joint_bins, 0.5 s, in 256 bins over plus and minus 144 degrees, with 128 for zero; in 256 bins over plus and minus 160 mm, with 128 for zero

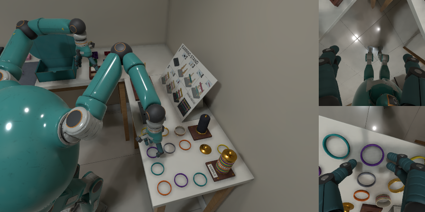R joints 147 21 110 142 78 68 -7, 249 -440 42, 1 1 -100, 50 87 1, 61, tips 0 -40 145, 12 39 146, -12 38 146. L joints 135 60 -71 107 -66 99 -9, 439 80 190, 0 0 -100, 0 -100 0, 126, tips 0 75 145, 12 -74 147, -12 -74 147. Torso joints 342. Base. Camera -178 -639 758, 67 29 -69, 45 -89 6

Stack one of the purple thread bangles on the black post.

125 129 133 129 134 126 125 86 128 132 128 128 124 128 128 124 128 128 128 128 128 128 128 128 255 128 128 128 128 128 128 128 128 128 128 128 128 128
